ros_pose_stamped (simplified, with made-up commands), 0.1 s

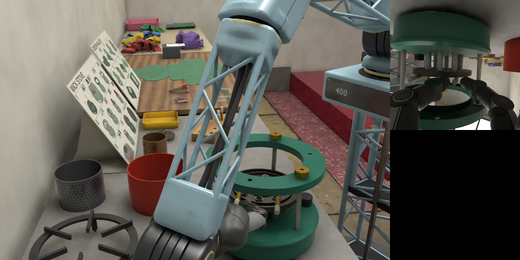R 594 57 118, -76 -57 -32, 60 -80 0, 17, tips 0 -21 176, 30 124 157, 0 19 178, -30 125 157. Base. Camera 967 553 540, -46 -79 -39, -86 51 -3
pose: {position: {x: 0.5937, y: 0.0567, z: 0.1176}, orientation: {x: 0.770, y: 0.257, z: -0.554, w: 0.185}}
gripper: {position: 0.0165}
thumb: {thumb_x: 0.0000, thumb_y: -0.0210, thumb_z: 0.1756}
index: {index_x: 0.0303, index_y: 0.1245, index_z: 0.1572}
middle: {middle_x: 0.0000, middle_y: 0.0188, middle_z: 0.1782}
ring: {ring_x: -0.0303, ring_y: 0.1246, ring_z: 0.1568}
base: {forward: 0.0000, left: 0.0000, turn_left: 0.000}

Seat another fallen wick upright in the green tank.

pose: {position: {x: 0.5911, y: 0.0550, z: 0.1178}, orientation: {x: 0.770, y: 0.257, z: -0.554, w: 0.185}}
thumb: {thumb_x: 0.0000, thumb_y: -0.0202, thumb_z: 0.1755}
index: {index_x: 0.0303, index_y: 0.1246, index_z: 0.1575}
ring: {ring_x: -0.0303, ring_y: 0.1242, ring_z: 0.1575}
